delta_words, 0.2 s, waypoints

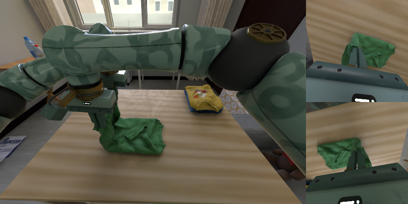R -168 260 209, -10 100 0, -100 -10 0, 5. L -165 260 347, -10 99 0, 99 10 1, 4. Base. Head 0 39. Camera 423, 0 63 78, 100 0 0

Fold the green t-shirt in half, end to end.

R right 6 tipaway 0 close 1 L right 7 tipaway 0 close 1 B500500500
